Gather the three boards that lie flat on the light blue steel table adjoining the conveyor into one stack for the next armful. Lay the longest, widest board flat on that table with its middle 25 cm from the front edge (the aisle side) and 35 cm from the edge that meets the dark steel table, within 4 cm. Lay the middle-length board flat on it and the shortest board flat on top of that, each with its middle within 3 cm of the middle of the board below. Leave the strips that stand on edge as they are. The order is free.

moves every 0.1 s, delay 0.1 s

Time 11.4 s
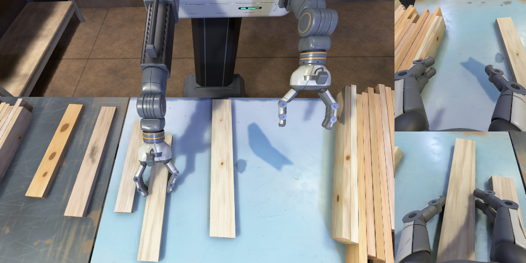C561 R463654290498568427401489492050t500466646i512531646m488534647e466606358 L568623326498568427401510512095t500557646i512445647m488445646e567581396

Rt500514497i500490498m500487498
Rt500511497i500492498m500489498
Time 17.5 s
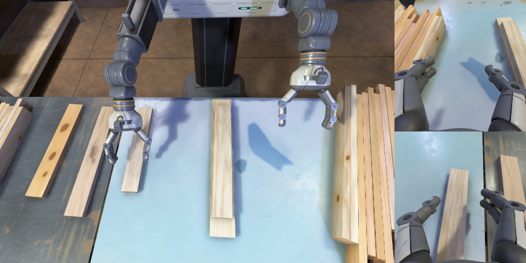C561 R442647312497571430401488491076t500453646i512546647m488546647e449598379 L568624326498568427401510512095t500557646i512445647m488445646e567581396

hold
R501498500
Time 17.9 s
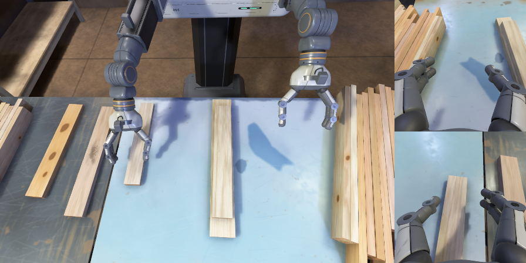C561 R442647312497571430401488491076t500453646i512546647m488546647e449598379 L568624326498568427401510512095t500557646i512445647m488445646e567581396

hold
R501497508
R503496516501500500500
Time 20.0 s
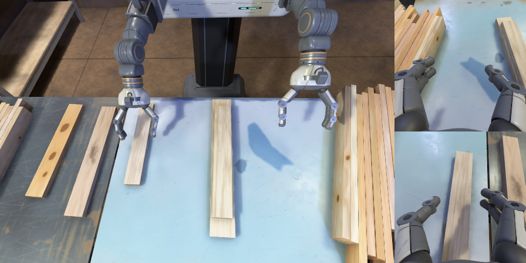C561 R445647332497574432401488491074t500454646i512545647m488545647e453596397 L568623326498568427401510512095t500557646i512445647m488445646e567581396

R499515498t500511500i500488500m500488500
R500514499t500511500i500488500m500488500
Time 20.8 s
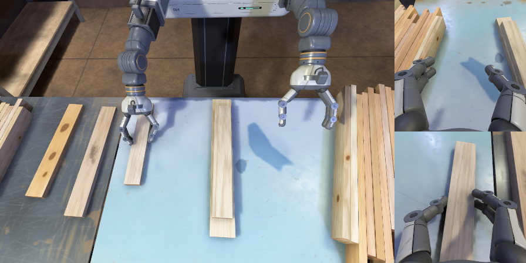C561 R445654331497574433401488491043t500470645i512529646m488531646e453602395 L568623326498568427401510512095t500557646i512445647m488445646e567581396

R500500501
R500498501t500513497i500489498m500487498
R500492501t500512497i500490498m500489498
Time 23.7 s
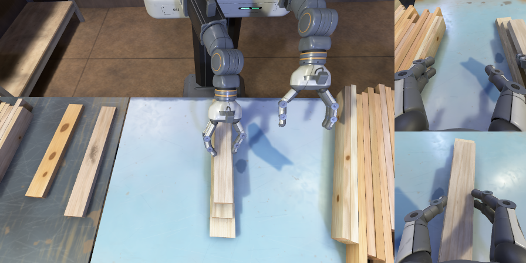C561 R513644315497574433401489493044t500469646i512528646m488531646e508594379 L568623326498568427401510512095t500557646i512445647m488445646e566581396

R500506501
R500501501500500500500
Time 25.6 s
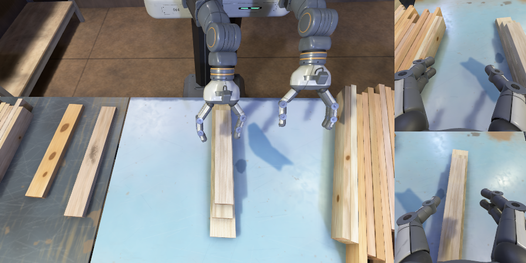C561 R508625323497574433401489493076t500453646i512546646m488546647e501577390 L568623326498568427401510512095t500557646i512445647m488445646e567581396

R488484519
R492489513
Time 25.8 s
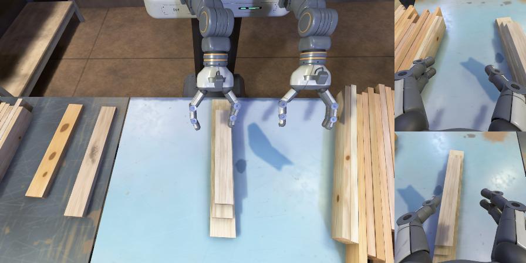C561 R504621328497574433401489493076t500453646i512546646m488546647e499575394 L568623326498568427401510512095t500557646i512445647m488445646e567581396

R495493507
R498497503
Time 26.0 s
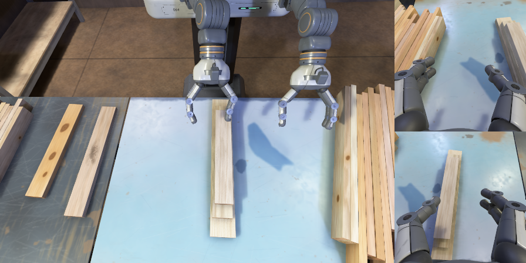C561 R503619330497574433401489493076t500453646i512546646m488546647e498574395 L568623326498568427401510512095t500557646i512445647m488445646e567581396

hold
hold
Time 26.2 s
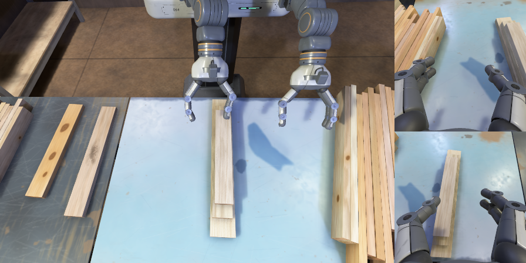C561 R503618330497574433401489493076t500453646i512546646m488546647e498574395 L568623326498568427401510512095t500557646i512445647m488445646e567581396

hold
hold
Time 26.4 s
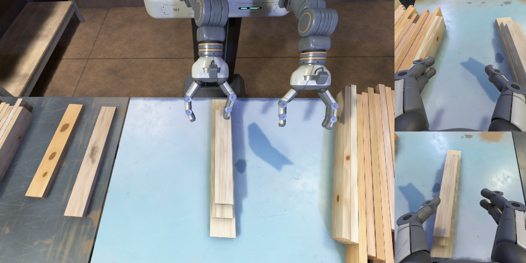C561 R503619330497574433401489493076t500453646i512546646m488546647e498574395 L568623326498568427401510512095t500557646i512445647m488445646e567581396

hold
hold
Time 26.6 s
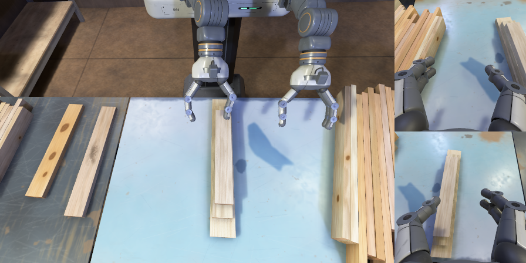C561 R503619330497574433401489493076t500453646i512546646m488546647e498574395 L568623326498568427401510512095t500557646i512445647m488445646e566581396

hold
hold
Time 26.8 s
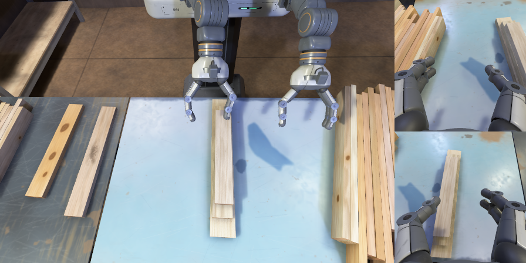C561 R503619330497574433401489493076t500453646i512546646m488546647e498574395 L568623326498568427401510512095t500557646i512445647m488445646e567581396

done
